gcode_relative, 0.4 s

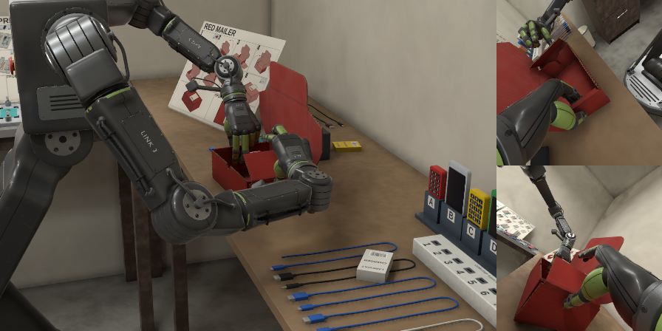R 444 -36 913, 3 85 -53, 3 53 85, 94, tips 15 -8 124, 24 101 126, 6 101 126, -10 40 66, -21 39 60. L 422 185 844, -1 1 -100, -4 100 1, 3, tips 16 -37 123, 23 -56 123, 6 -55 121, -10 -43 56, -22 -42 51. Base. Camera -49 -1480 1471, 27 90 -35, 96 -29 -1

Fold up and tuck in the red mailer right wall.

T1 G91 G1 X-0.9 Y2.1 Z-3.6 A-0.8 B-0.3 C1.4 S89.8
T1 M100 (index) 0.0 -3.0 -0.5
T1 M100 (middle) 0.0 -4.5 -0.1
T2 G91 G1 X0.0 Y0.0 Z0.0 A0.0 B0.0 C0.0 S0.0
